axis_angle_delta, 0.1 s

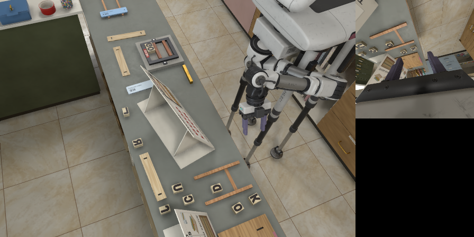R 497 326 243, 8 47 -88, -98 18 0, 64. Base. Camera 1054 686 1212, -27 -46 -84, -90 44 4

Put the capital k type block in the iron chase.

position: 0.0 0.0 0.0
base: 0.2 2.5 0.0
